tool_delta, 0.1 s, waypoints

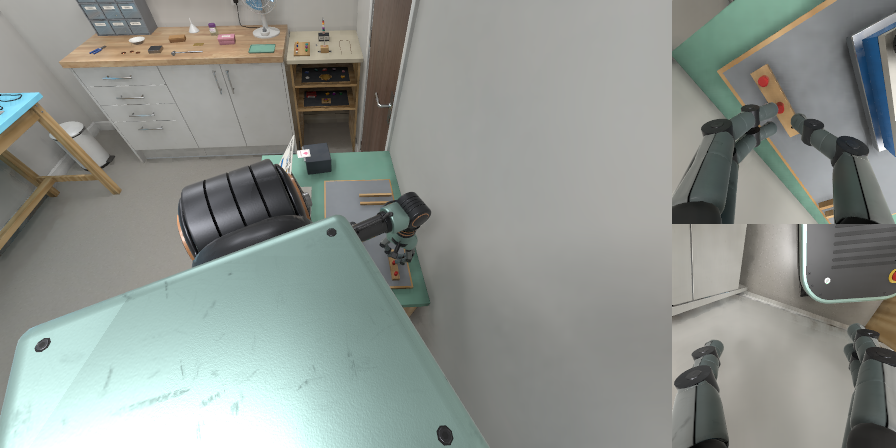R 233 1055 -257, 4 100 -2, -41 4 91, 126, tips 0 -75 146, 12 74 147, -12 74 147. L 190 745 413, -1 100 0, -87 0 49, 13, tips 0 16 145, 12 -14 146, -12 -15 147. Base. Head 65 54. Camera 1682, 0 81 59, 100 0 0

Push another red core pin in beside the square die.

R500500500 L499498510500500500501t500500500i500498500m500500500 B500500500 E499500
